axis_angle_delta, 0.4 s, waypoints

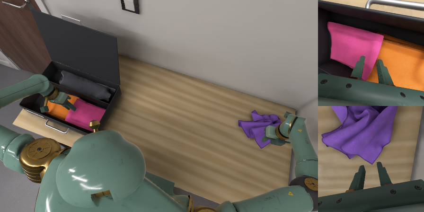R 515 -502 872, -1 -1 -100, 14 -99 1, 30. L 331 455 850, 0 -36 -93, 0 93 -36, 31. Base. Camera 76 -100 1838, 39 13 -91, 36 -93 2

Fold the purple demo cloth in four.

right position: 0.0 0.0 -1.5; rotation: -0.01 -0.34 -0.94 0.8
left position: 1.2 1.4 5.6; rotation: -1.00 -0.06 0.02 4.2; gripper: 3.8
base: 0.0 0.0 0.0
